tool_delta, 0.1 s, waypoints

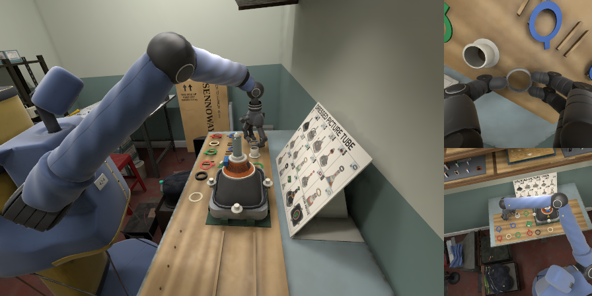R 124 488 923, -1 100 1, -42 -1 91, 40, tips 0 -31 158, 15 32 160, -15 30 159. Base. Camera 522, -4 48 88, 100 8 0

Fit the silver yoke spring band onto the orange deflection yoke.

R503492482500501501486t500504499i500496499m500497499 B500500500
